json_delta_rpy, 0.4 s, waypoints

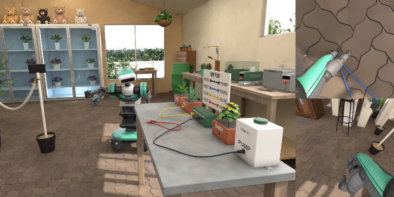R 536 -317 751, 42 20 -88, 9 -98 -18, 13, tips 17 27 107, 17 67 108, 6 43 75, -10 40 66, -21 39 60. L 289 352 79, 78 11 -62, 63 -25 74, 47, tips 69 -88 86, 34 -146 93, 6 -155 101, -23 -148 94, -49 -124 82. Base. Camera 2779 401 1324, -98 -6 -21, -5 100 -2

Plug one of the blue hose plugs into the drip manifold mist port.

{"right": {"position": {"x": -0.1, "y": 0.1, "z": 0.2}, "thumb": {"thumb_x": -0.1, "thumb_y": -0.2, "thumb_z": 0.0}, "index": {"index_x": -0.4, "index_y": 0.4, "index_z": 0.3}, "middle": {"middle_x": -0.7, "middle_y": 0.7, "middle_z": 0.1}, "ring": {"ring_x": 0.0, "ring_y": 0.1, "ring_z": 0.6}, "little": {"little_x": 0.2, "little_y": -0.1, "little_z": 0.0}}, "left": {"position": {"x": 0.4, "y": 0.9, "z": 13.7}, "grip": 0.50, "thumb": {"thumb_x": -0.1, "thumb_y": 1.2, "thumb_z": 1.0}, "index": {"index_x": -0.7, "index_y": 0.1, "index_z": -0.6}, "middle": {"middle_x": -0.2, "middle_y": -2.1, "middle_z": -3.0}, "ring": {"ring_x": -0.1, "ring_y": 0.1, "ring_z": 0.4}, "little": {"little_x": -0.3, "little_y": -0.6, "little_z": 0.3}}}
